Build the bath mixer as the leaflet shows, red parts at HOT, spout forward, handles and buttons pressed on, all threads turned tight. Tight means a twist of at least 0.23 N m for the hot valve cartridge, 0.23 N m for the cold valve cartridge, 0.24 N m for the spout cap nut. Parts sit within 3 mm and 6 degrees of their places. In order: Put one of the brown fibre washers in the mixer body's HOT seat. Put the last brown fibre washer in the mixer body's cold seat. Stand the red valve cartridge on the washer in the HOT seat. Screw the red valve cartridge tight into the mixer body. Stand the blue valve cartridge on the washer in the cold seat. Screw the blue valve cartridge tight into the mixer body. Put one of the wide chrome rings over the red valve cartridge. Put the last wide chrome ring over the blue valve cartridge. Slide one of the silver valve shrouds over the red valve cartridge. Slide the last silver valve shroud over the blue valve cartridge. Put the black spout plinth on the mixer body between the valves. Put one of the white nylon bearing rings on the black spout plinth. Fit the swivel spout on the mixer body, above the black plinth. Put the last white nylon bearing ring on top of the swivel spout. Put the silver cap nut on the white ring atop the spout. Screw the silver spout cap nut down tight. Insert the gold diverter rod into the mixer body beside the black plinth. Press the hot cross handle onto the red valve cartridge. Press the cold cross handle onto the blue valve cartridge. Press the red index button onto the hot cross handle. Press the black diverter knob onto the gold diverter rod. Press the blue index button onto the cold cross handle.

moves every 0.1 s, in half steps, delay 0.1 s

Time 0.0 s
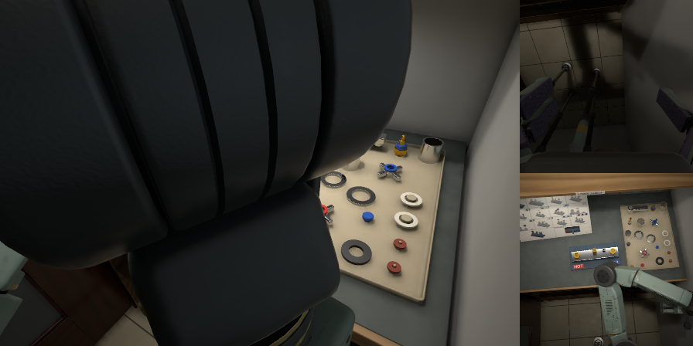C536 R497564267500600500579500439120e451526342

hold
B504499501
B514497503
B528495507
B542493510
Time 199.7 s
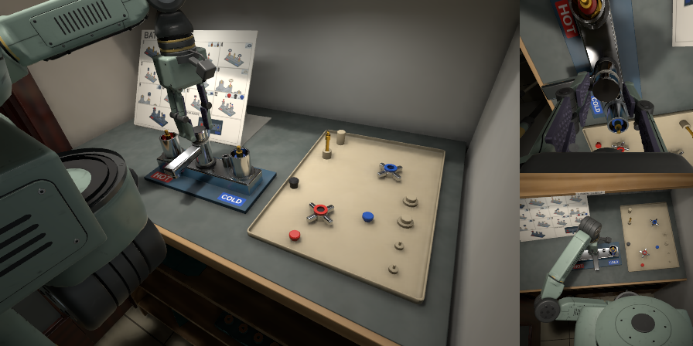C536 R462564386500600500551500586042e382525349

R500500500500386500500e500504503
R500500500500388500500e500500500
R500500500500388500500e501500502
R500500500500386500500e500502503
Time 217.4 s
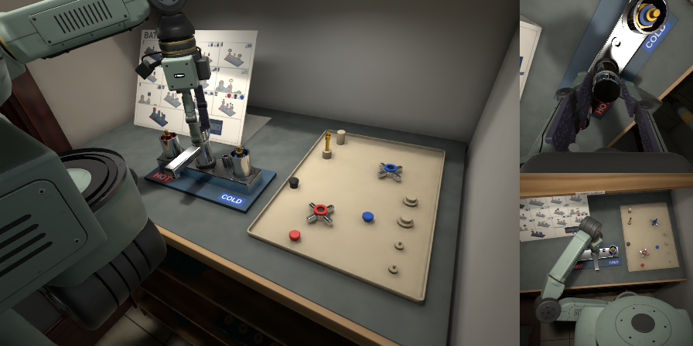C536 R462564386500600500505500400042e383523348

hold
hold
hold
hold
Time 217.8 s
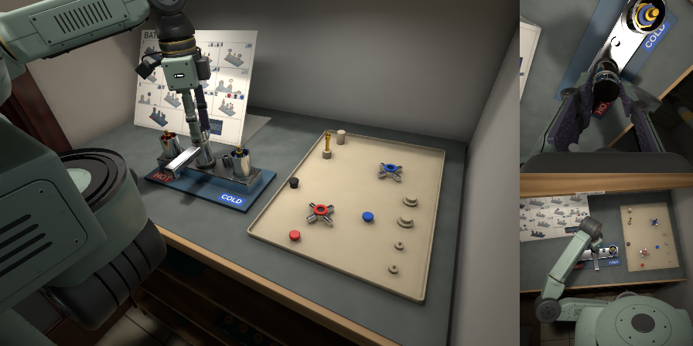C536 R462564386500600500504500400034e383523348

hold
hold
hold
R498500501500508500500
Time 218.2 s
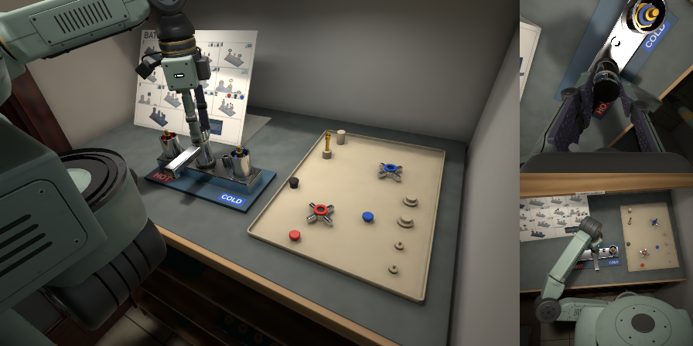C536 R462564386500600500504500400034e383523348

R498500501500546500500
R498500501500586500500
R500500500500606500500e500534524
R500500503500612500500e501516512
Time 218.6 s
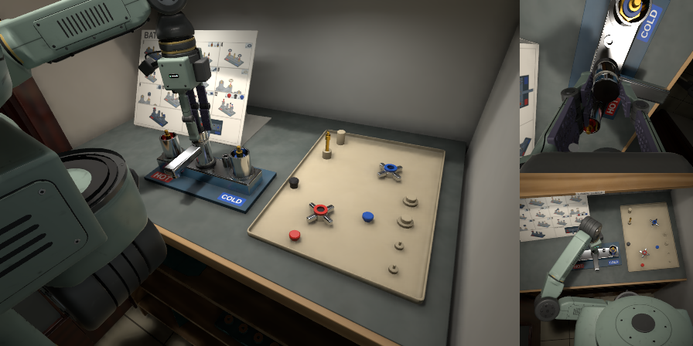C536 R462564386500600500463500407034e382529353

R500500503500614500500e501506504
R500500503500612500500e500504503
R500500503500614500500e500496497
R500500503500612500500e500496497
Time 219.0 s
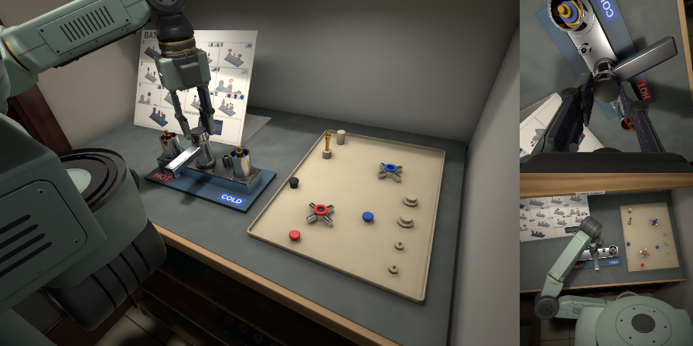C536 R462564386500600500407500463034e382530353

R500500503500616500500e499500498
R501500502500616500500e501500502
R501500502500614500500e502496499
R501500502500614500500e501506504
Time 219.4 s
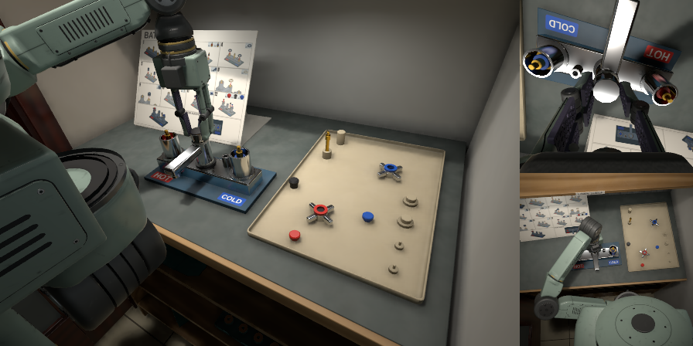C536 R462564386500600500410500543034e382530353

R501500502500614500500e502506506
R501500502500612500500e504498502
R501500502500614500500e499494496
R501500502500612500500e502498499
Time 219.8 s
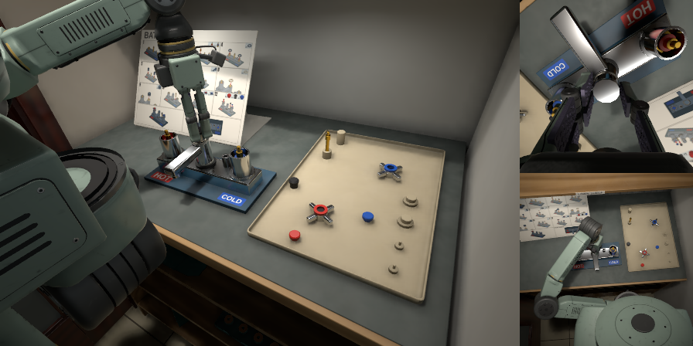C536 R462564386500600500471500596034e382530353

R503500500500612500500e501500502
R503500500500612500500e502494499
R503500500500616500500e500492497
R503500500500616500500e500498500
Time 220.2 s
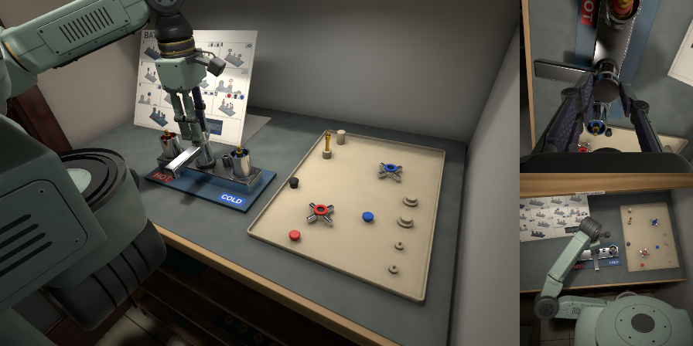C536 R462564386500600500550500587034e382530353

R503500500500614500500e502502503
R503500500500614500500e501506504
R502500499500614500500e501506504
R502500499500614500500e501502502
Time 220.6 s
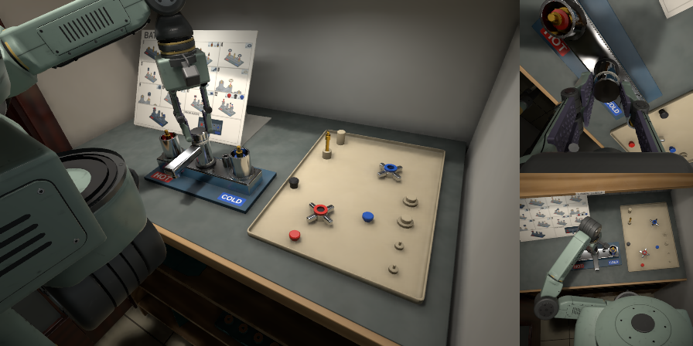C536 R462565386500600500597500523034e382531353

R502500499500614500500e500494497
R500500500500614500500e501512509
R500500500498614501500e503512510
R500500500498606501500e503518515
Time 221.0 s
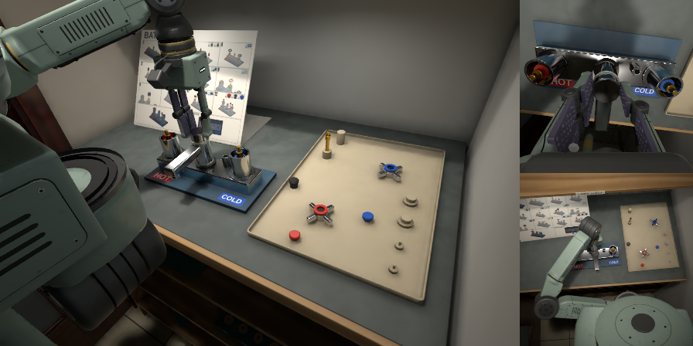C536 R462565386500600500582500443034e382532354

R500500500500566500500
R500500500500526500500
hold
hold
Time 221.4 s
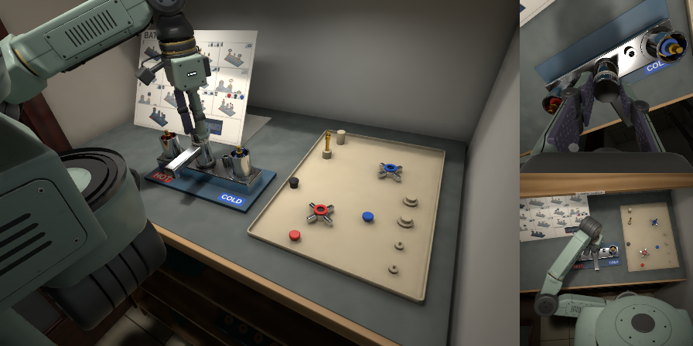C536 R462565386500600500554500416034e383534356

R500500500500500500510
R500500500500500500508
hold
hold
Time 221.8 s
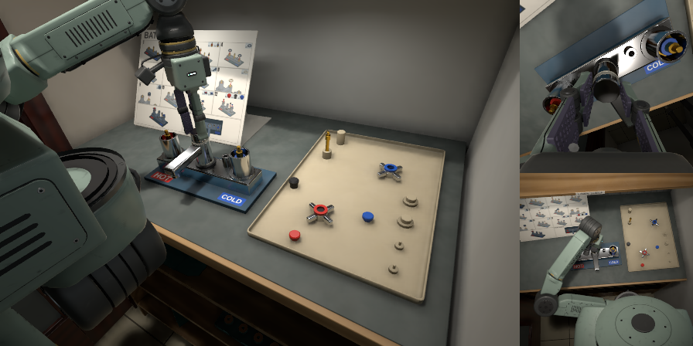C536 R462565386500600500553500415041e383534356

R500500500500492500500
R500500500500454500500
R500500500500412500500e496448464
R500500500500392500500
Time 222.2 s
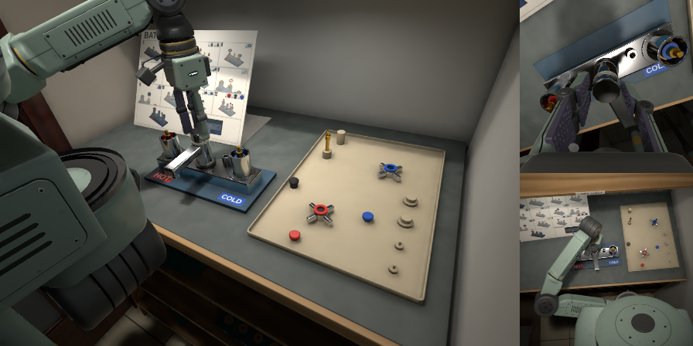C536 R462565386500600500571500430042e382529353

R500500500500388500500e498470477
R500500500502388499500e498502497
R500500500502388499500e500498497
R500500500500390500500e500490493
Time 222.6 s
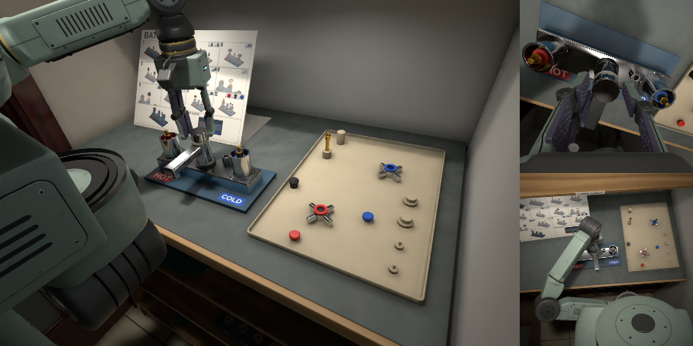C536 R462565386500600500600500504042e382525349

R500498500500388500500e500498500
R500500500500388500500e500504503
R500500500500386500500e500500500
R500500500500388500500e499498498
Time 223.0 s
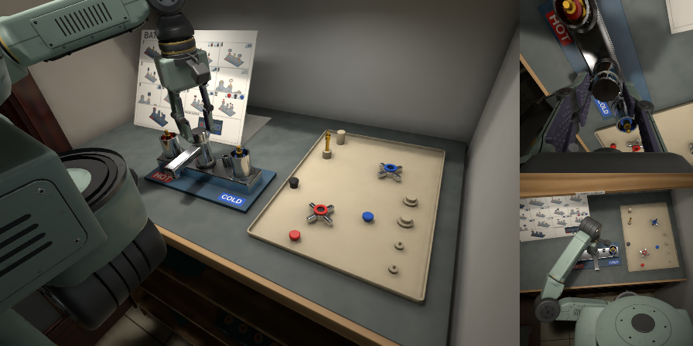C536 R462565386500600500566500575042e382524349

R500500500500386500500e498504501
R500500500500388500500e500506503
R500500500500390500500e500500500
R500500500500388500500e499498498
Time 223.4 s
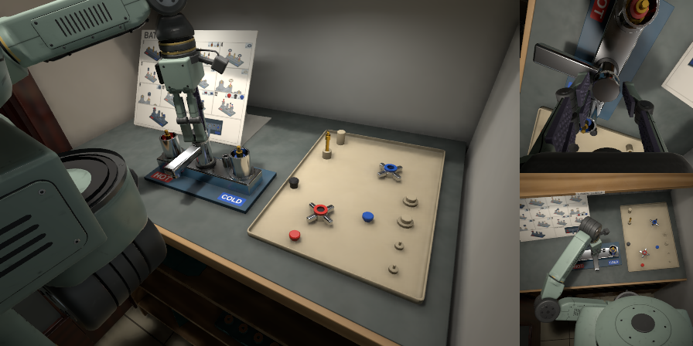C536 R462565386500600500489500599042e382525349

R500500500500388500500e500502503
R500500500500386500500e500504503
R500500500500386500500e500500500
R500500500500388500500e502498499
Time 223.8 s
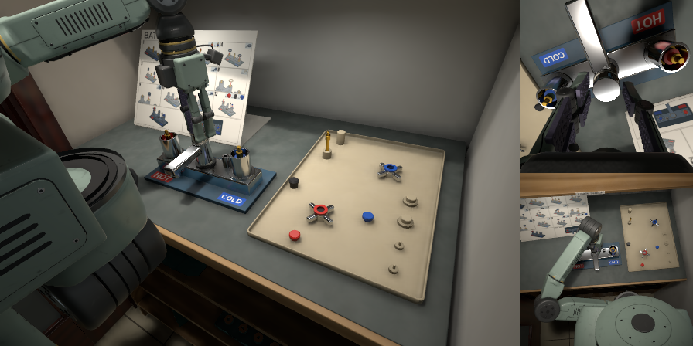C536 R462565386500600500419500559042e382525350

R500500500500388500500e500504503
R500500500500386500500e501506504
R500500500500390500500e501500502
R500500500500386500500e502496499
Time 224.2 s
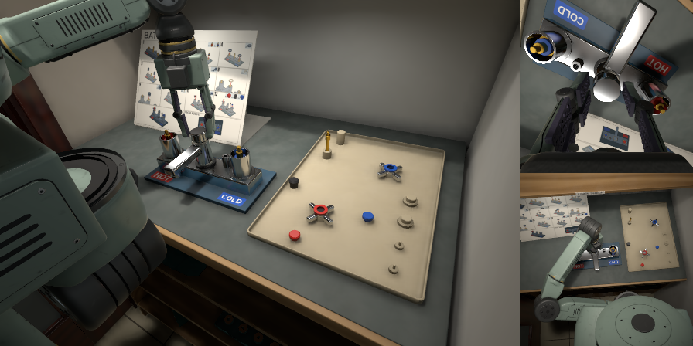C536 R462565386500600500402500482042e382525350

R500500500500388500500e502496499
R500500500500386500500e502498499
R500500500500386500500e501502502
R500500500500388500500e501502502
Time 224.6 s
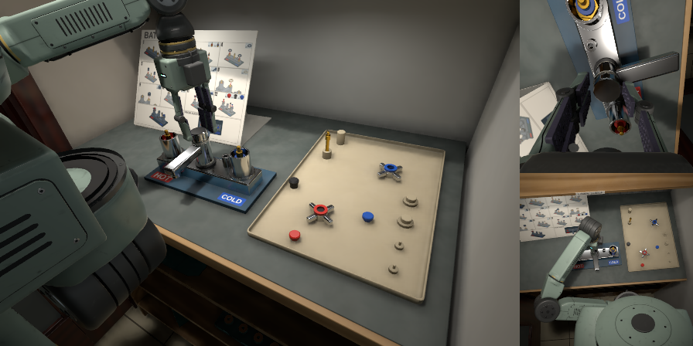C536 R462565386500600500447500415042e382525350

R500500500500396500500e500498500
R500500500500434500500
hold
hold
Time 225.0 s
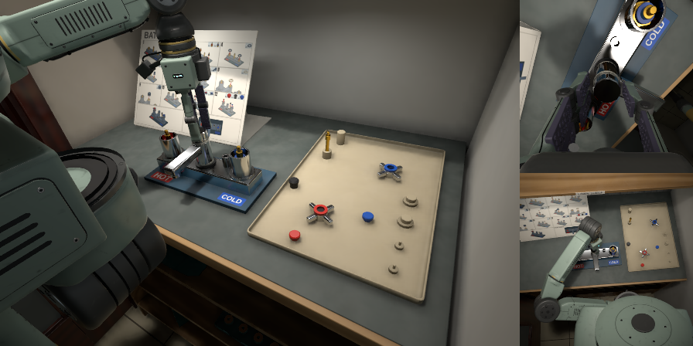C536 R462565386500600500504500400042e382524349

R500500500
R500500500500500500484
hold
hold
hold
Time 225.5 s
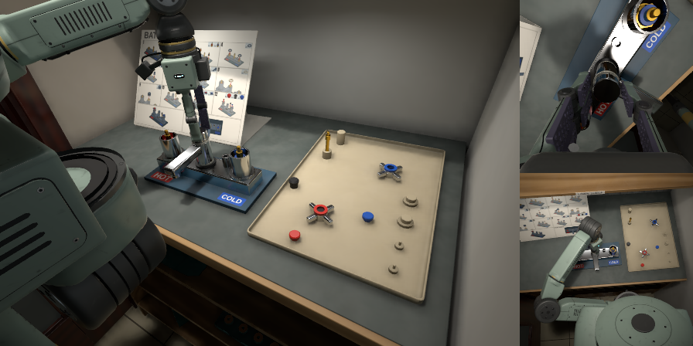C536 R462565386500600500504500400035e382524349

hold
hold
hold
hold
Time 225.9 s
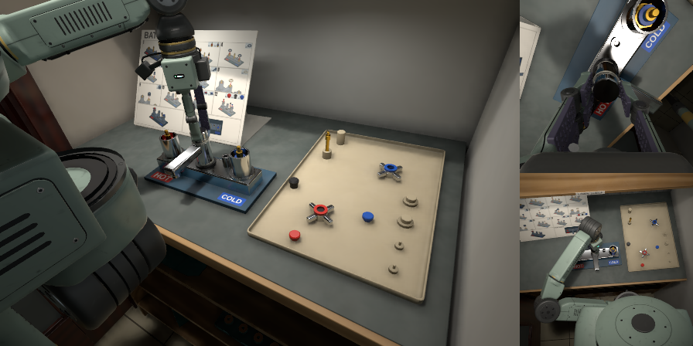C536 R462565386500600500504500400034e382524349

R500500503500508500500
R500500503500546500500e501530522
R500500503500586500500e500528520
R500500503500608500500e501528519
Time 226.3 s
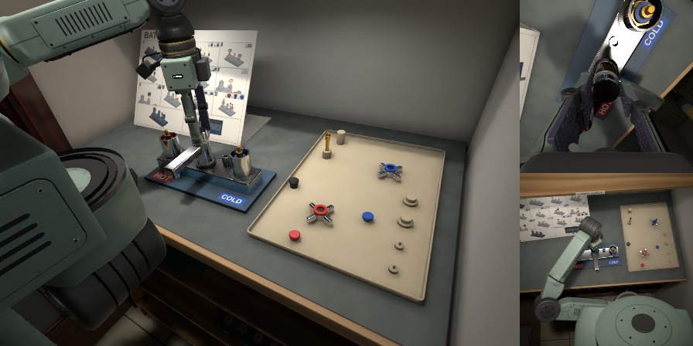C536 R462565386500600500483500402034e382527352

R500500503500614500500e501516512
R500500503500612500500e500504503
R500500503500614500500e500500500
R500500503500614500500e500500500
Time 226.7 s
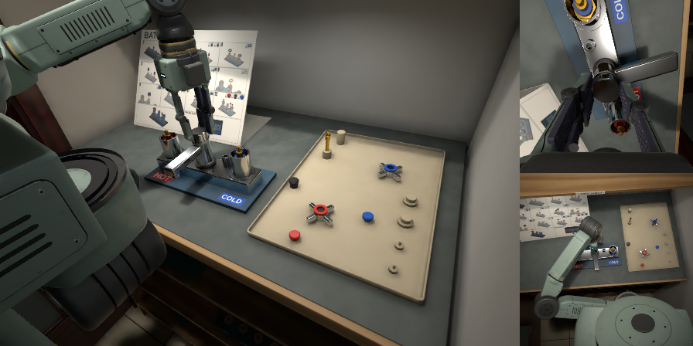C536 R462565386499600500416499445034e382529353

R501500502500614500500e499498498
R501500502502616499500e501506504
R501500502500616500500e499510506
R501500502500614500500e500500500
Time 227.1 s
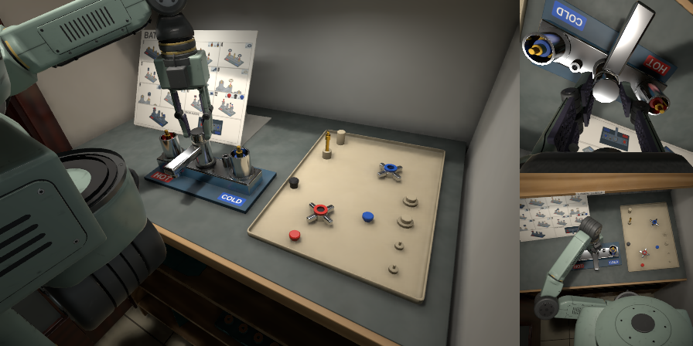C536 R462565386499600500403499523034e382530353

R501500502499614498500e499494496
R501500502499614498500e499498498
R501500502499616498500e497504500
R503500500499616498500e499500498
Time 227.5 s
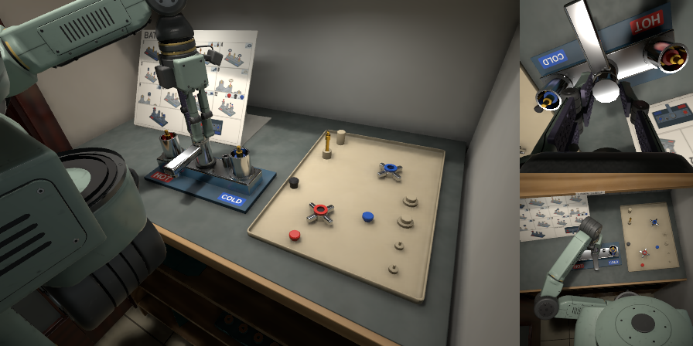C536 R462565386499600501451499587034e382530353

R503500500499612498500e499496496
R503500500499616498500e501508504
R503500500499616498500e502508506
R503500500497612500500e500502503
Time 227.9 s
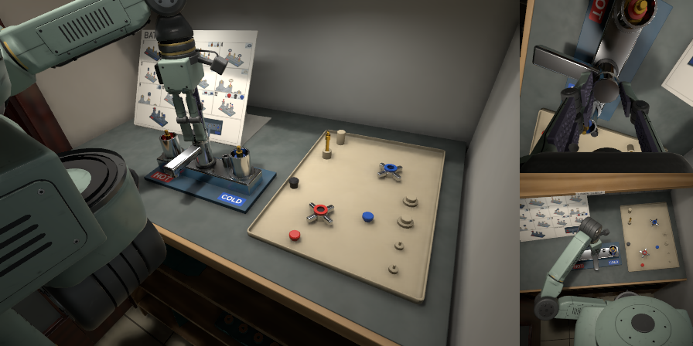C536 R462565386500600501532499595034e382531353

R502500499498612501500e501500502
R502500499498614501500e501500502
R502500499498616501500e499496498
R500500500498614501500e502492499
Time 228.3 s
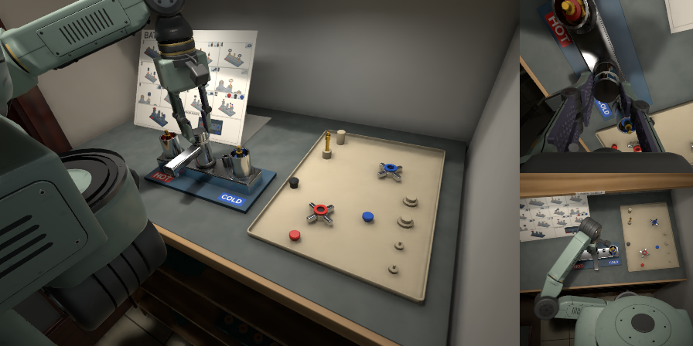C536 R462565386501600501591499542034e382530353

R500500500498614501500e503496500
R500500500498614501500e502500503
R500500500498608501500e504500505
R500500500501588502500e502500503
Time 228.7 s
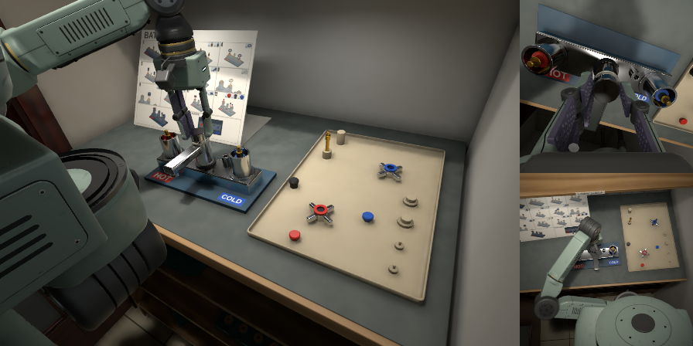C536 R462565386501600499592499461034e382530353

R500500500501566502500
R500500500500540500500
Re502502503
hold
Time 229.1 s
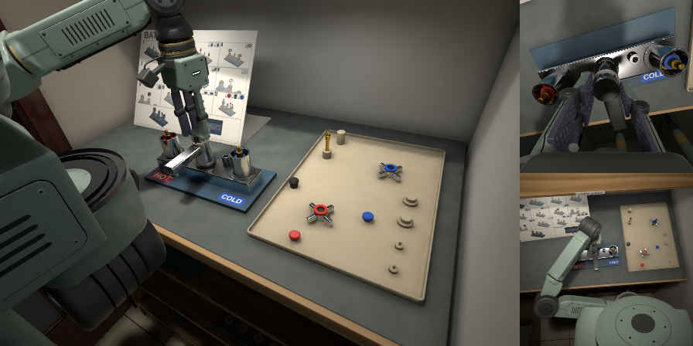C536 R462565386500600499571499429034e382532354

hold
R502500503503502500510
R502500503503502500509
hold
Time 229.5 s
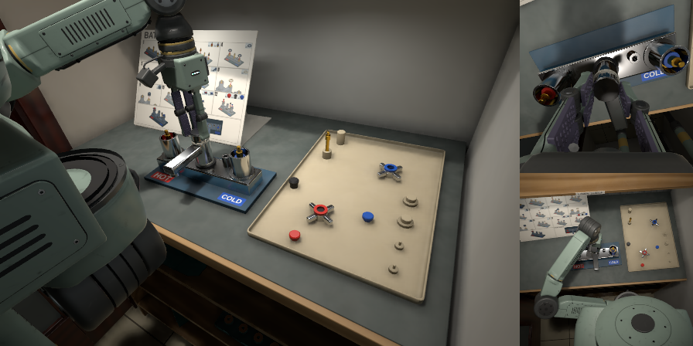C536 R462565386500600499570499429036e382532354

hold
R499498498
R502486499
R504474499502496499478
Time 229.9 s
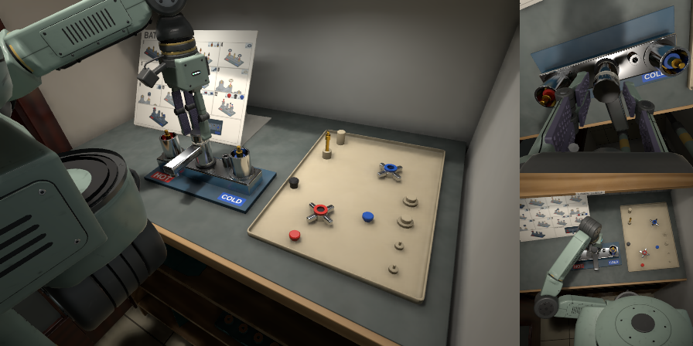C536 R462565386500600500570500428043e383531354

R511468502504492495500
R522470504505488494500
R543478508507484493500
R561490510510484493500
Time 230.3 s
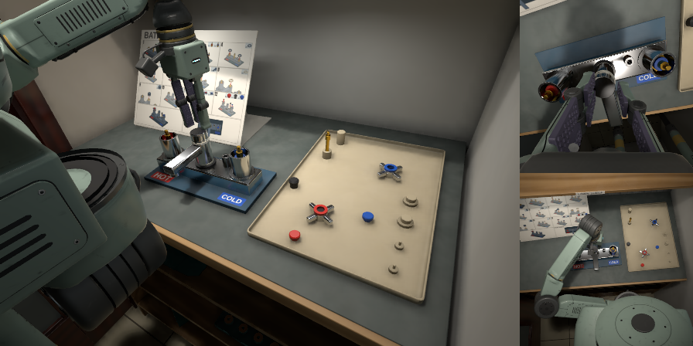C536 R465558387503600503574499433021e385527355

R581500513513480491500
R595508516515476489500e548492547
R599516515516474488500e556494551
R603524517516474488500e562500556
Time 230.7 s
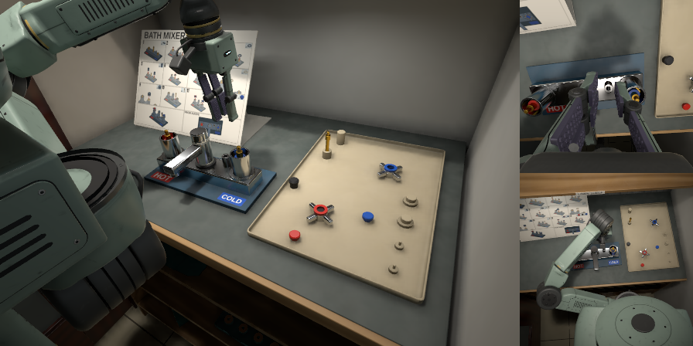C536 R483559390509599513584500446021e396524363

R599524515517476490500e569502554
R602526515519476492500e579510559
R600526516519474492500e586508554
R602526518519474492500e596512554
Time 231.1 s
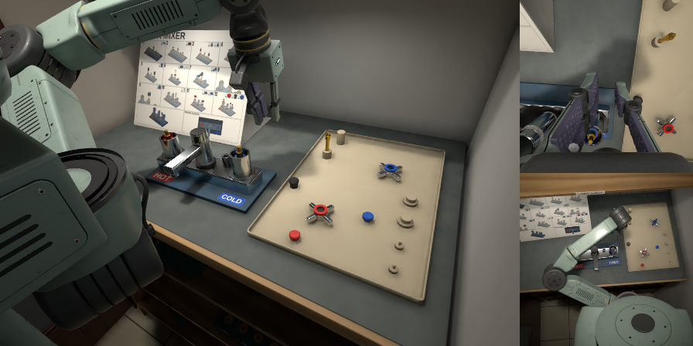C536 R505564393511596527592500462021e412524375

R598524516520476493500e598512548
R591524513518478494500
R575520512514480495500
R561514510512484496500e569502517
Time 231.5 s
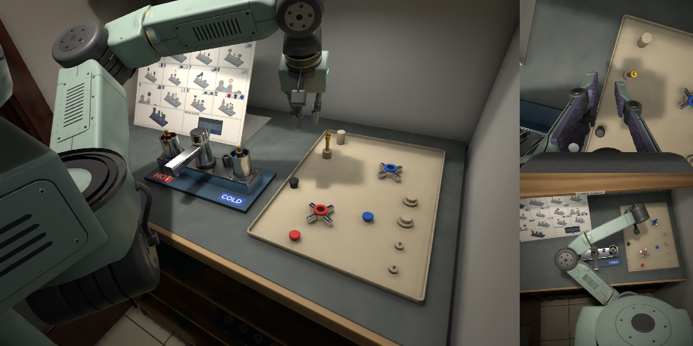C536 R525569396509591540598500479021e432524382

R543510508510490497500e552518517
R529508506506492498500e537520513
R515504504e517512507
hold
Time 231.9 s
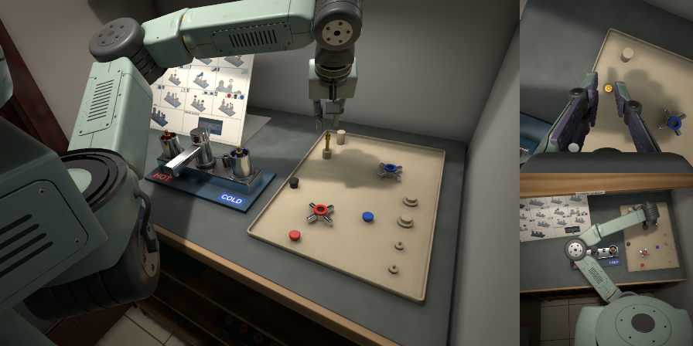C536 R533571397507589546599500487021e441527385

hold
hold
R500508500
R500518500
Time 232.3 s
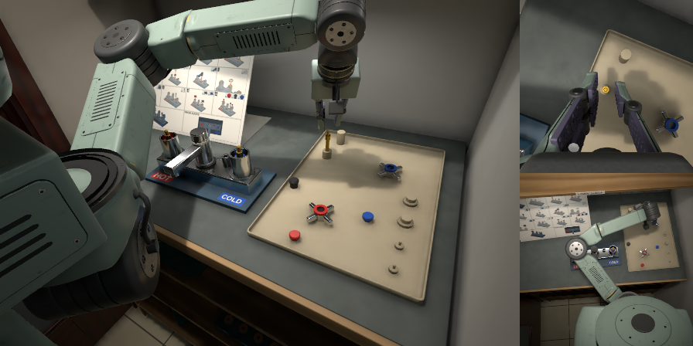C536 R534571397507589546599500486021e441527385

R499532498
R499542498
R498540501
R500534500
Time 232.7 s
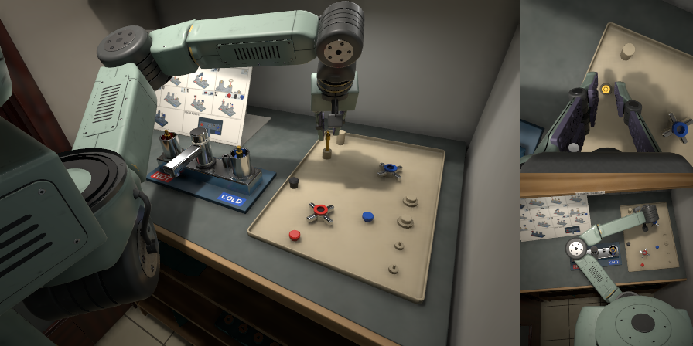C536 R533579397507589546599500486021e441530386

R500520500
R500508500
R500502500
hold
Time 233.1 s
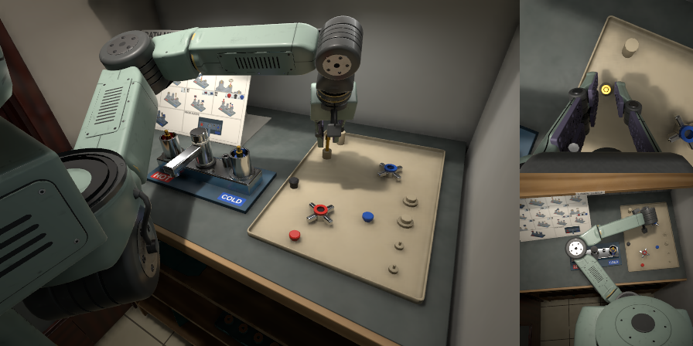C536 R533582397507589546599500486021e441532387

R500500500500500500486
hold
hold
hold
hold
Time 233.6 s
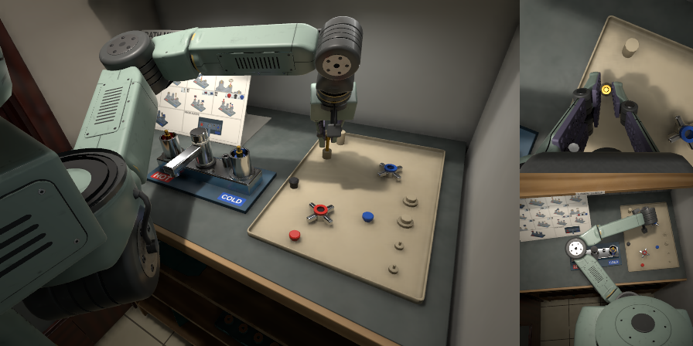C536 R533582397507589546599500486011e441532387

hold
hold
hold
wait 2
R500486500
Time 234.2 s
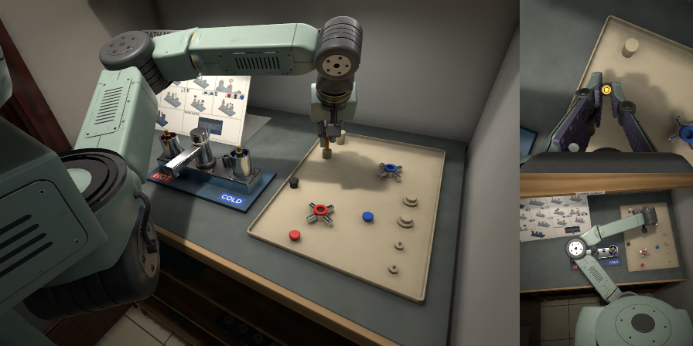C536 R533582397507589546599499486010e441532387

R500470500
R497452500
R494442499500496500500
R485448496500494500500
